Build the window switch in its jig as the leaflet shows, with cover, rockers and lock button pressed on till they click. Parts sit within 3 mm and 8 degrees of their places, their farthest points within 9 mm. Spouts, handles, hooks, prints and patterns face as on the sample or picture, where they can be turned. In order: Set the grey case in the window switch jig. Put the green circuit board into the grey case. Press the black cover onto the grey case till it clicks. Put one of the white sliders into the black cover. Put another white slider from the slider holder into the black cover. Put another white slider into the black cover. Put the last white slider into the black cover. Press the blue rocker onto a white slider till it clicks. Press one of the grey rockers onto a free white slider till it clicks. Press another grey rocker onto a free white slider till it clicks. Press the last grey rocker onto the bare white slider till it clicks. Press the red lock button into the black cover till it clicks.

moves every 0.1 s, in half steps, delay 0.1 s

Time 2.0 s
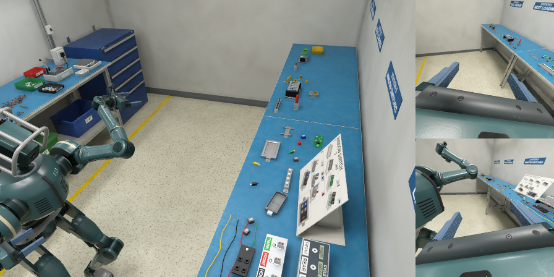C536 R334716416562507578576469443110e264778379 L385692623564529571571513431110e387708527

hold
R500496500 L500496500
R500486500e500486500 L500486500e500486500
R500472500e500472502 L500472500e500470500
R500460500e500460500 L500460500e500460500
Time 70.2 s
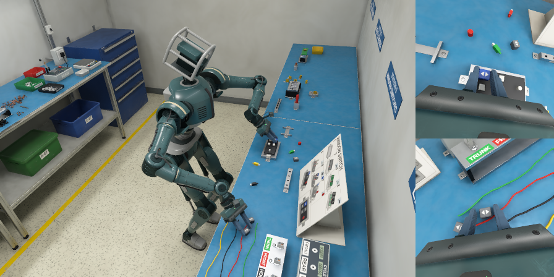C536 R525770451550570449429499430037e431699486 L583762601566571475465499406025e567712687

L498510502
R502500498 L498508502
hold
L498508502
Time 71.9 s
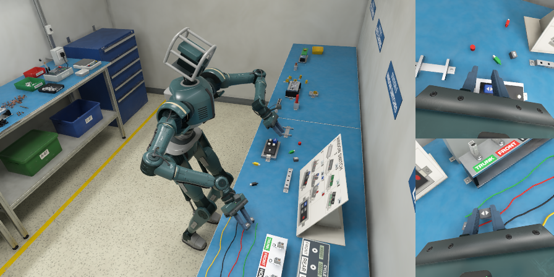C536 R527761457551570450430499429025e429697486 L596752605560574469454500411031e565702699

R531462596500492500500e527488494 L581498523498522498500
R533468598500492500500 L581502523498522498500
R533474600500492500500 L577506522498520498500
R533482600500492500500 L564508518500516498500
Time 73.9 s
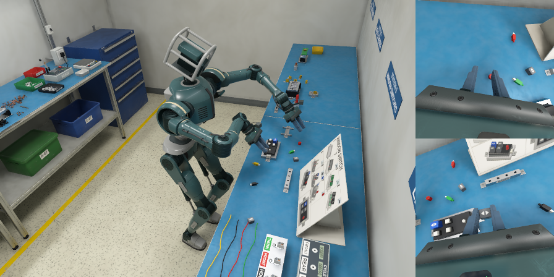C536 R565750570564570468455499411025e508701519 L622753612552573455435499424031e562700704

R532512602500492498500
R532516602500490498500
R529518600500490500500
R525516583
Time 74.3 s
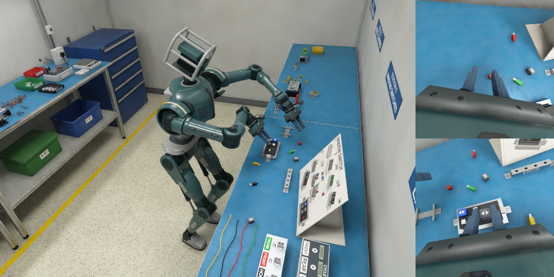C536 R572753592566569471461499408025e516704539 L622753612552573455435499424031e562700704

R519512560500496500500
R509504532
R503500509
hold
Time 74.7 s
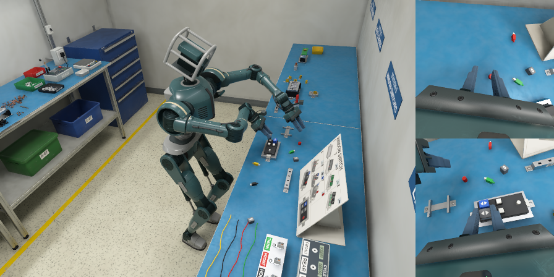C536 R576755603567569473463499407025e518705547 L622753612552573455435499424031e562700704

hold
R504510499500498500500
R509518497
R507518497
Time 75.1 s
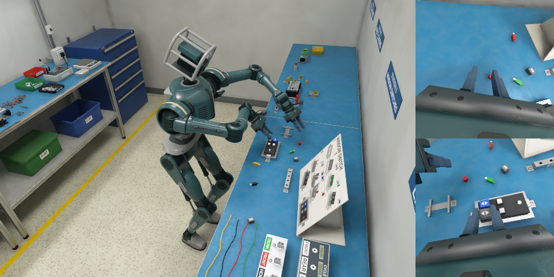C536 R576756603567569473464499407025e518706547 L622753612552573455435499424031e562700704

R502516498
R500516500
R500518500
R500524500
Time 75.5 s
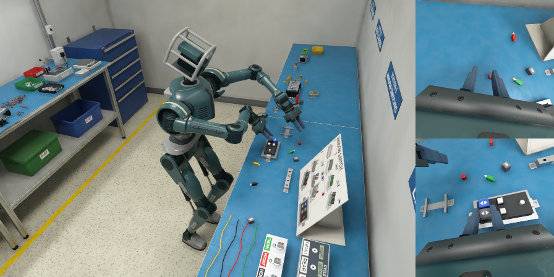C536 R577760603567569473464499407025e518708547 L622753612552573455435499424031e562700704

R500530500
R498532500
R498538500
R498538500 L504504501500500500500
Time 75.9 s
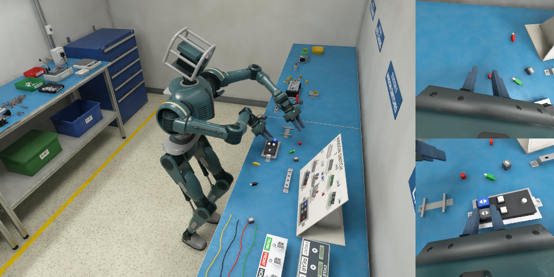C536 R577762603569567473464499407025e518709548 L622753612552572455435499424031e562700704

R498536500
R498524500
R498510500
R498508500
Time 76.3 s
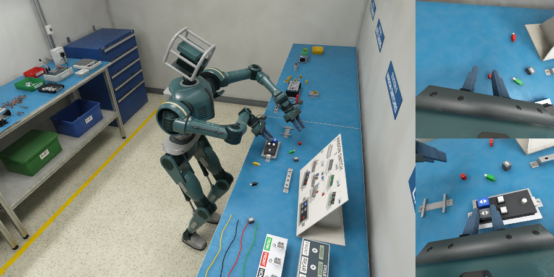C536 R577762603569567473464499407025e518709547 L622753612552572455435499424031e562700704

R498506500
hold
hold
R498506500501500504510 L500500500500500500506
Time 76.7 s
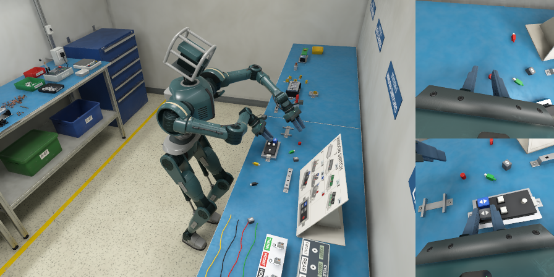C536 R577762603568568473464499407025e518709547 L622753613552572455435499424031e562700704

R498504500501500504506
hold
R500494500
R500476500
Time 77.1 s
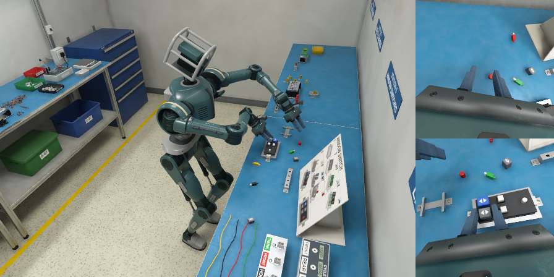C536 R577762603567569474464499407031e518709547 L622753613552572455435499424037e561700705

R501456496 L501502496500502500500
R503434480500494500500 L493500481500510500500
R506416460498488500500 L484500461502522500500
R509414443498486500500e483442426 L478500446502530500500
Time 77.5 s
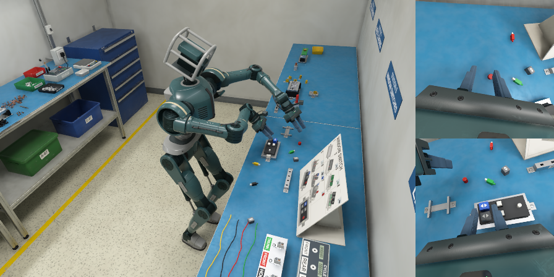C536 R577750600568569476467499406031e517702540 L621753610550572452431499427037e563700703

R511424433500484498500e476448423 L475506441500534500500
R513440421500486498500 L475510439500534500500e518498466
R512456409500486500500 L475512439500534500500
R513472403500486500500 L475514439500536500500
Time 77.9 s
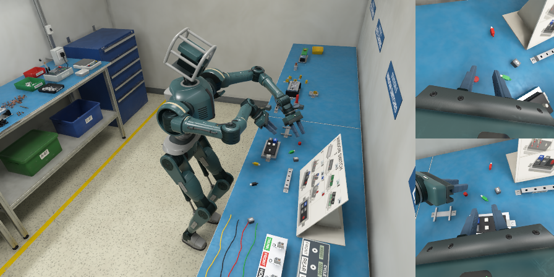C536 R580735584570569483478499403031e509692522 L616754597536573442415499447037e566700695

R514480401500484498500 L473520441500536500500
R514488399500484498500 L475518441500536500500
R512494401500486500500 L475520443502536500500
R511502417500490500500 L474524445502536500500
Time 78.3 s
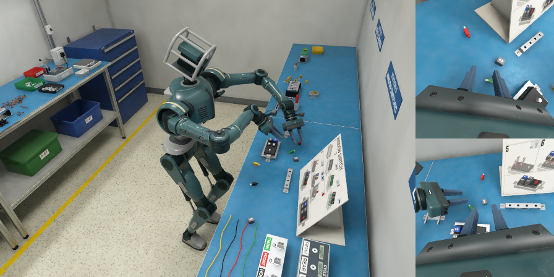C536 R582731561572569492490499401031e495692505 L610758584518573434404499472037e569704686

R510506439500492500500 L476524448500534498500
R505504468 L480522458500528498500
L485518469500522500500
R500500500 L492510485
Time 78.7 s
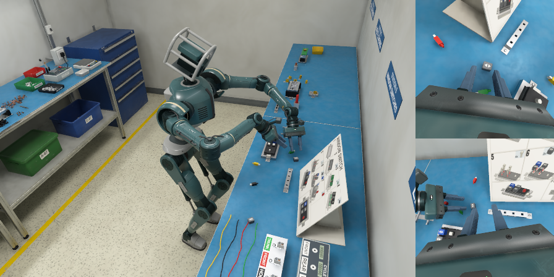C536 R583732550572569496495499400031e490693500 L605763573503574433400499495037e571709676

hold
L500500500
hold
L500502498
L500510488500502500500
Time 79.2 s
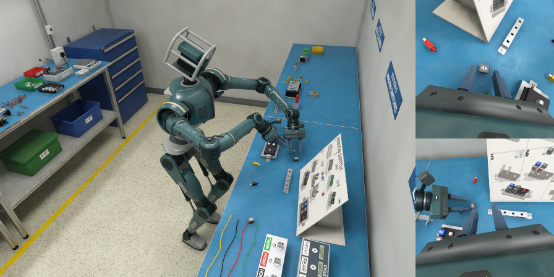C536 R583732550572569495494499400031e490693500 L604764572501574432400499498037e571710675

L501520478500504500500
L501522478
L501522484500500498500
L499518492
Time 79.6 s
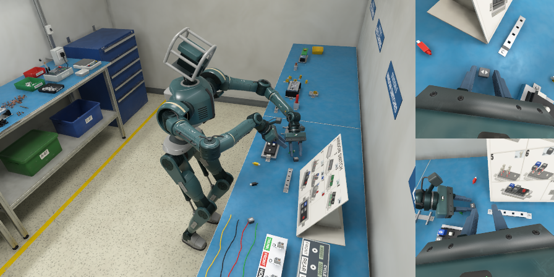C536 R583732550572569495494499400031e490693501 L604768568500574432400499500037e571712670

L501512496
hold
L500500498
hold
